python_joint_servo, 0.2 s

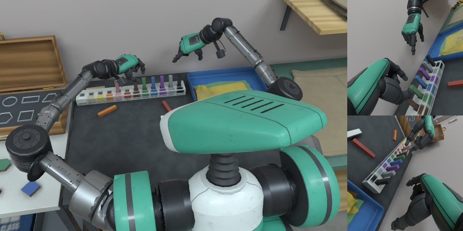R joints 114 17 -68 46 99 -71 -71, 759 -63 935, 43 -1 -90, 2 100 0, 66, tips 15 -8 124, 15 102 125, 6 43 75, -10 40 66, -21 39 59. L joints 129 54 -106 88 133 -30 -36, 695 142 927, 31 -35 -88, -58 67 -47, 12, tips 15 -28 125, 16 -67 126, 6 -43 74, -10 -40 66, -22 -39 59. Torso joints 93. Base. Camera -183 173 1593, 69 -13 -72, -18 -98 1
right.servo_j([1.997, 0.300, -1.192, 0.799, 1.729, -1.242, -1.231])
right.gripper.move(0.066)
right.move_thumb(0.015, -0.008, 0.124)
right.move_index(0.015, 0.102, 0.125)
right.move_middle(0.006, 0.043, 0.075)
right.move_ring(-0.010, 0.040, 0.066)
right.move_little(-0.021, 0.039, 0.059)
left.servo_j([2.260, 0.951, -1.846, 1.538, 2.320, -0.527, -0.625])
left.gripper.move(0.012)
left.move_thumb(0.015, -0.028, 0.125)
left.move_index(0.016, -0.067, 0.126)
left.move_middle(0.006, -0.043, 0.074)
left.move_ring(-0.010, -0.040, 0.066)
left.move_little(-0.022, -0.039, 0.059)
torso.move(0.093)
base.move(0.000, 0.000, 0.000)

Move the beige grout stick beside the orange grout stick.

right.servo_j([1.997, 0.299, -1.193, 0.797, 1.729, -1.242, -1.230])
right.gripper.move(0.065)
right.move_index(0.015, 0.102, 0.124)
right.move_ring(-0.009, 0.040, 0.066)
left.servo_j([2.259, 0.951, -1.845, 1.537, 2.321, -0.527, -0.626])
left.move_thumb(0.015, -0.027, 0.125)
left.move_ring(-0.010, -0.040, 0.065)
left.move_little(-0.021, -0.039, 0.059)
base.move(0.000, 0.058, 0.000)
